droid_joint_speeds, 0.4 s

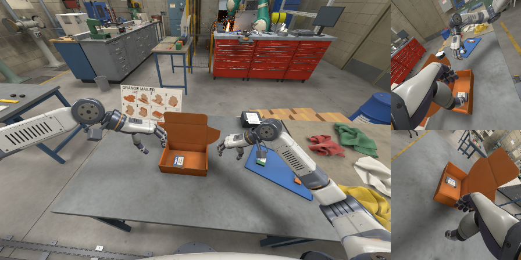R joints 26 42 -25 112 71 -81 -30, 476 -179 939, 0 0 -100, 37 93 0, 67, tips 15 6 125, 21 87 126, 4 88 125, -12 88 121, -27 88 109. L joints 84 64 -83 119 113 -52 -21, 436 136 1071, -12 -20 -97, -34 93 -14, 50, tips 15 -14 124, 21 -80 126, 4 -79 125, -12 -80 121, -28 -82 110. Torso joints 745. Base. Head -2 45. Camera 131 -4 1459, 71 -3 -70, -4 -100 0

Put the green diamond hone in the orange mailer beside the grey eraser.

[-0.21, 0.29, 0.29, -0.40, 0.30, 0.17, -0.51, 0.30, 0.000, 0.000, 0.000, 0.000, 0.000, 0.000, 0.000, 0.000, 0.000, 0.000, 0.000, 0.000, 0.000, 0.000, 0.000, 0.00, 0.00, 0.00, 0.00, 0.00, 0.00, 0.00, 0.48, 0.000, 0.000, 0.000, 0.000, 0.000, 0.000, 0.000, 0.000, 0.000, 0.000, 0.000, 0.000, 0.000, 0.000, 0.000, 0.000, 0.000, 0.000, 0.000, 0.00, 0.00]
